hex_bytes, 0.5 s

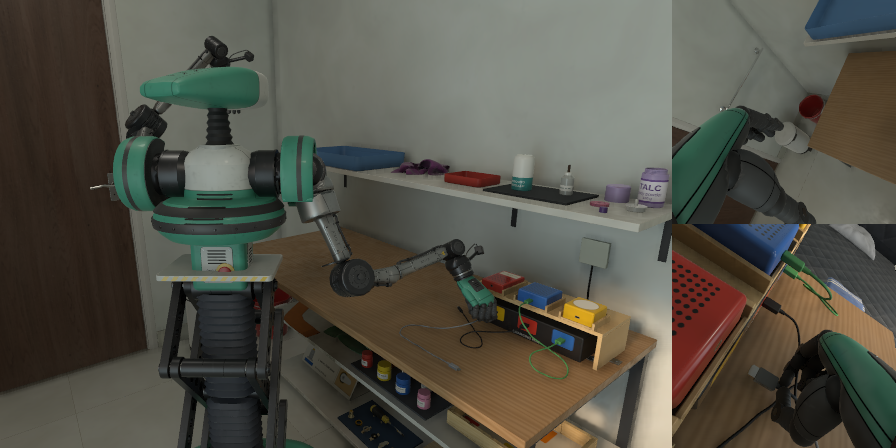R 414 600 1140, 6 99 12, 56 6 -83, 0, tips 17 37 107, 19 52 108, 6 44 67, -10 42 59, -22 41 54. L -363 10 1590, 0 100 0, -2 0 -100, 96, tips 15 12 123, 21 -106 124, 4 -106 125, -13 -107 122, -28 -104 102. Base. Camera 636, 0 26 97, 100 1 0

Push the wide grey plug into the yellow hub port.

8CF80A81C83D7BD7ECFFF80080080080080080080080080080180080D800800800800800800800800800000800800800800800800800800800800800800800800800800800800
